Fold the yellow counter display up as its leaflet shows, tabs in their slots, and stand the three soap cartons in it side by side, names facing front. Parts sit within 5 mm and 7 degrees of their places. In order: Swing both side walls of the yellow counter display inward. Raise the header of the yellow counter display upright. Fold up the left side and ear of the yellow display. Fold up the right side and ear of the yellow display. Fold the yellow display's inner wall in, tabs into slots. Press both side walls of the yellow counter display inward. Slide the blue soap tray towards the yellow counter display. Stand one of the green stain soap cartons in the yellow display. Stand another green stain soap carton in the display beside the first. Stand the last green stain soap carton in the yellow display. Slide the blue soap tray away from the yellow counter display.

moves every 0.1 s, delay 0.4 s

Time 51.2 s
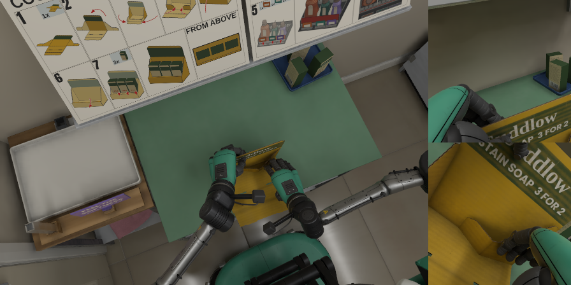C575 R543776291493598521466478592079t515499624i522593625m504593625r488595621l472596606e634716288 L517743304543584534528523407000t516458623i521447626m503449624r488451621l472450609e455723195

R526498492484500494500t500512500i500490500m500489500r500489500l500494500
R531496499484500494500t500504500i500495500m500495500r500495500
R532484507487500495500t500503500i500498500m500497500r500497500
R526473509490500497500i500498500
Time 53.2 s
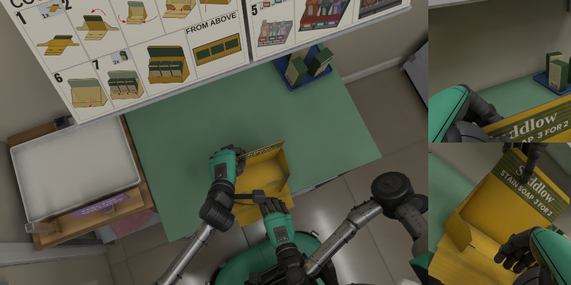C575 R536776266490590542478457588050t515514624i521579625m504579625r488580621l473582609e615738276 L517743304544584534528523407000t516458623i521447626m504449624r489451621l472450609e455723195

hold
R500500502
hold
hold
hold
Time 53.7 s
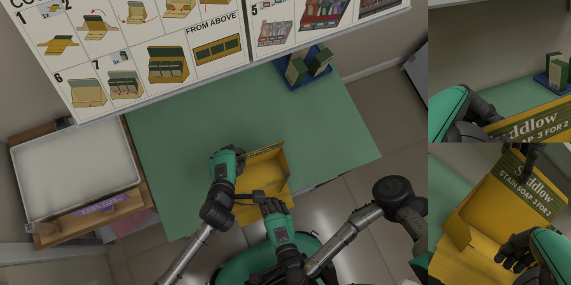C575 R537776266490590542478456587050t515514624i521579625m504579625r488580621l473582609e616738275 L517743304544584534528523407000t516458623i521447626m504449624r489451621l472450609e455723195

R497512503496494499500
R494521506493489498500
R494520513491491498500
R494512518491496498500
R495505514494499498500 Lt498469483i497529483m501505498
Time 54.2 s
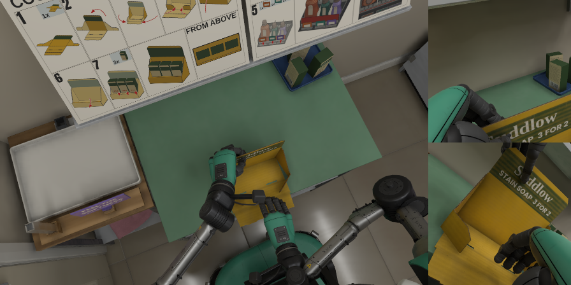C575 R537776267490590542478456587050t515514624i521579625m504579625r488580621l473582609e616738275 L517743304544584534528523407000t516458623i521447626m504449624r489451621l472450609e455723195

hold
R499501501499500500500
Rt500502500m500502501
R500501502498500500500t500501500i500497500m500499501r500497500l500496500
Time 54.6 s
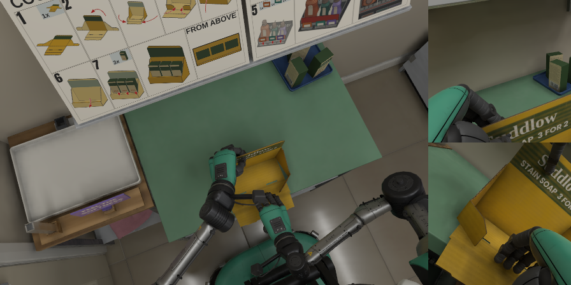C575 R534783271488594531467467588050t515514624i521579625m504579625r488580621l473582609e621736277 L517743304543584534528523407000t516458623i521447626m504449624r489451621l472450609e455723195

R499499504492500497500i500492500m500493501r500492500l500491500e501494505
R498497506485500494500i500488500m500489501r500488500l500487500e501492508
R497496508481500492500i500488500m500489500r500488500l500488500
R497497509480500492500t500502500i500495500m500491500r500495500l500497500
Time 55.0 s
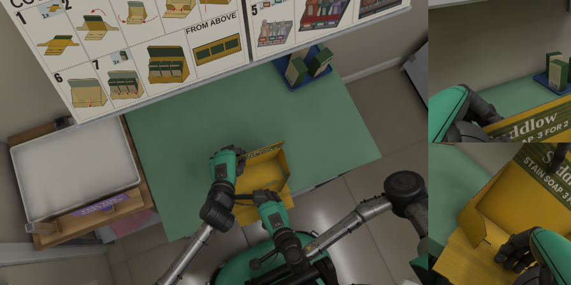C575 R534783272489595529467469589051t515513624i521579625m504579625r488580621l473582609e622735277 L517743303543584534528523407000t516458623i521447626m505449624r489451621l472450609e455723195

R498499508481500493500t501518498i500494498m500497498
R498500508483500494500t503535494i500487496m500498498
R498500508486500495500t504546487i499481494m501496497
R497499509488500496500i499485495
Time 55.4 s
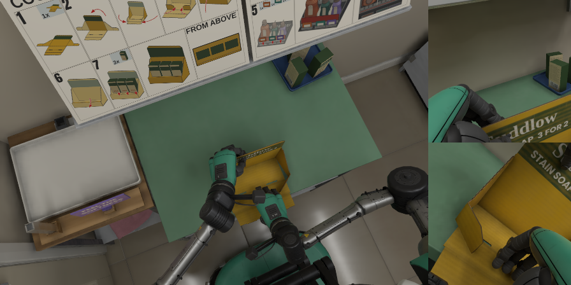C575 R533781273496599510465489593046t515510624i521570626m504570626r488567622l472568609e622733280 L517743303543584534528523407000t516458623i521447626m505449624r489451621l472450609e455723195

R497499508491500497500t503526488i499486495m500489498r500497500l500496500
R497499508493500498500t502519492i500488497m500490499r500491500l500491500
R497500507496500498500i500486496m500491499r500490500l500490500
R498501506498500499500t502514495m500495500r500490500l500491500
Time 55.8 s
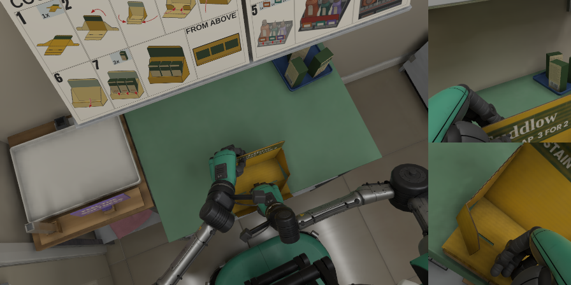C575 R533780274504599489465512593006t517539619i520555621m504565623r488568622l473570609e622731281 L517743303543584534528523407000t516458623i521447626m505449624r488451621l472450609e455723195

Rt501510497i499489496m500497500r500493500l500493500
R499501503t500503500i499494498m500500501
Rt500499501i499496499m500502502
Rt500497502i500498500m500503502
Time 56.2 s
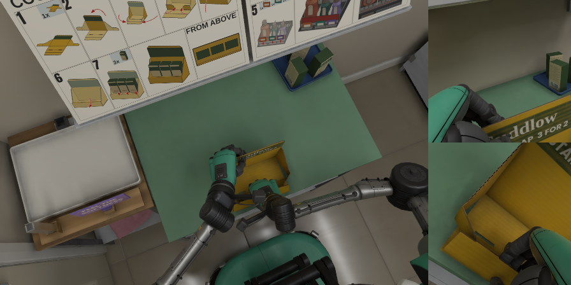C575 R532780276507598480466521591000t516543619i521554623m504556622r488559622l472561609e621730282 L517743303543584534528523407000t516458623i521447626m505449624r488451621l472450609e455723195

Rt500496501i500500501
R500501502t500496501i500503501
Rt499497502i500505502m500502501r500501500e499497502
Rt499496502i500511502m500506501r500508500l500508500
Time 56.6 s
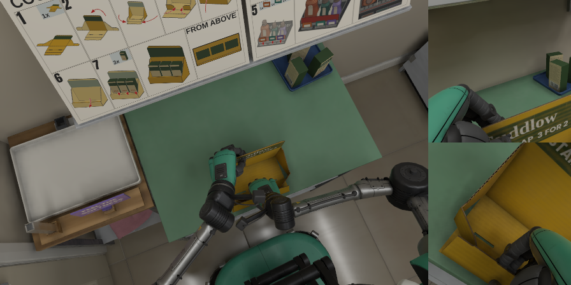C575 R532780277507598480465521591000t516539621i520552623m504556624r488554622l472556609e621730282 L517743303543584534528523407000t516458623i521447626m505449624r488451621l472450609e455723195

Rt499497501i500509501
Rt499498500i500508500r500508500l500507500
Ri501507500m500503500l500504500
Rt499500500i501506501l500503500
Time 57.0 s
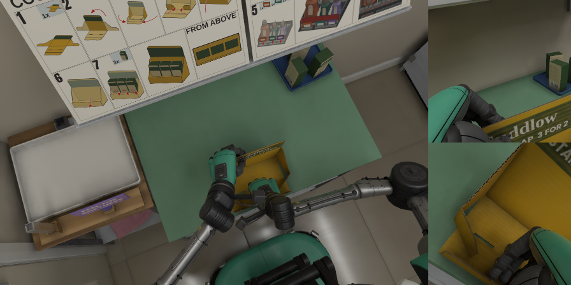C575 R532780277507598480466521591011t516531624i521555625m504558625r488554622l472556609e621730282 L517743303543584534528523407000t516458623i521447626m505449624r488451621l472450609e455723195

Rt499501500i501505501
Rt499500500i500506502m499503501r500502500l500502500
R499497502504500501500t500494499i500512501m499509500r500507500l500507500 L498509504496499499500
R499490503511500504500t500491499i500516501m499513500r500509500l500509500 L495508511491500498500
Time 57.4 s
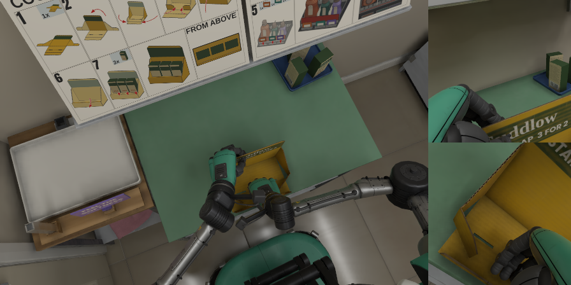C575 R532780277507598480466521591019t515528625i521562624m504563625r488563622l472565609e621730282 L517743303543584534528523407000t516458623i521447626m505449624r488451621l472450609e455723195

R498486505517500506500t501490499i500515500m500508500 L495508512490500498500
R498486506519500507500t501495500i500502500m501502500
R497486506519499507500t501500500i500496500m501498500
R497485506519499507500t500503500i500494500 L500507498
R497485507519500507500t500505500e498496503 L501507497500500501500
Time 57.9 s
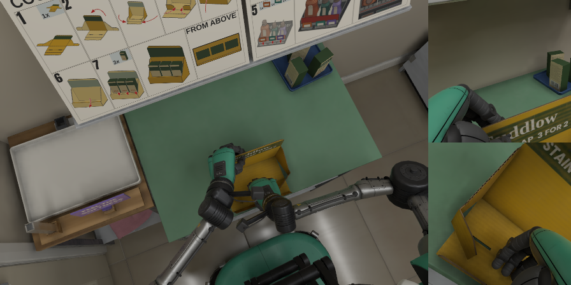C575 R531778278505599487465514593033t514524624i521573626m503571625r488569622l472572609e621729283 L516743305545584530529518406000t516458623i521447626m505449624r488451621l472450609e455722197

R497486508519500507500t500506500e497496503 L502508494502500501500
R496488509518500507500t500506500i500499500e496497502 L503508491504500502500
R496490510516500506500t500506500e497498501 L503509490504500503500
R495492512512500504500t500505500 L502509493503500502500
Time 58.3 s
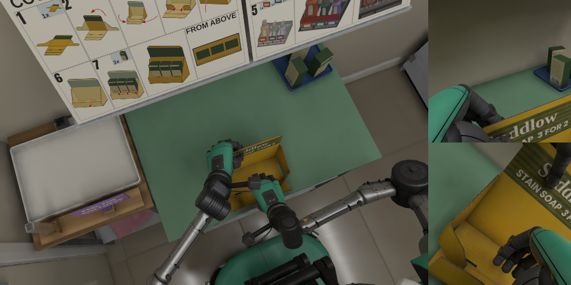C575 R530772281495599514465485592042t515517624i521574626m504573625r488573622l472575609e622729283 L516743307546585527529514405000t516458623i521447626m505449624r488451621l472450609e456721199

R495495513507500502500 L501509497
R495499512t500499500 L500509499
R496502512
R497502508t500497500
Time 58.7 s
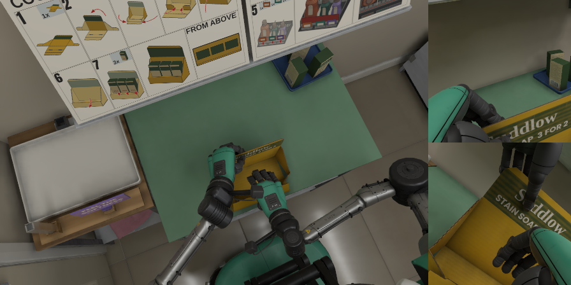C575 R528766285485591538468459585037t515521625i521572626m504573625r488573622l472575609e621727284 L517743304544584532528521406000t516458623i521447626m505449624r488451621l472450609e455722196

R499501504
hold
hold
R501500498
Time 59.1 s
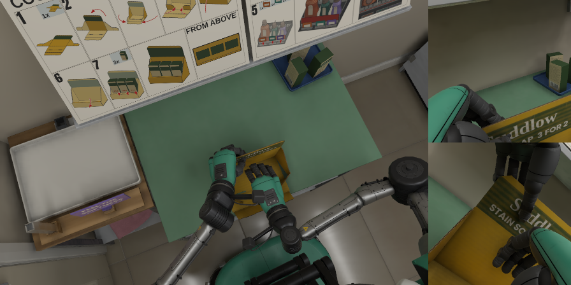C575 R527765290484588544468453582034t515523625i521572626m504573625r488573622l472575609e620727284 L517743304544583534528523407000t516458623i521447626m505449624r489451621l472450609e455723195

R505496484502500501500t500494500i500506500m500506500r500506500l500506500 L498508503496500500500
R511493469504500502500t500493500i500507500m500507500r500507500l500507500e496506496 L497508507494500499500
R515494459505500502500e493509494 L496508510491499498500
R516500457506500502500 L495507511490499498500t499469484r500506496
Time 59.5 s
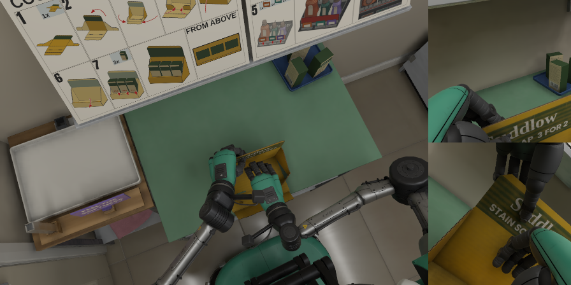C575 R526765291484588544468453582036t515521625i521572626m504573625r488573622l472575609e621726284 L517743303544583534528523407000t516458623i521447626m505449624r489451621l472450609e455723195

R514510460507500502500e496523482 L495507513489500497500
R511520468507500502500e503529475 L495508513489500497500
R506527483506501502500e510528473 L495508512490500497500
R502529497505500502500e514523476 L496508510491500498500
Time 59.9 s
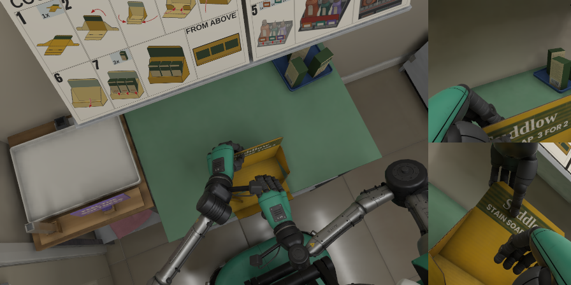C575 R531763279481585549470448580049t515515625i521579626m504579625r488579622l472582609e620729283 L516743306546585528529515406000t516458623i521447626m505449624r488451621l472450609e455722198

R497524509e514515482 L497508508493500498500
R495516514e511509488 L498507505495500499500
R496507511e506503494
hold
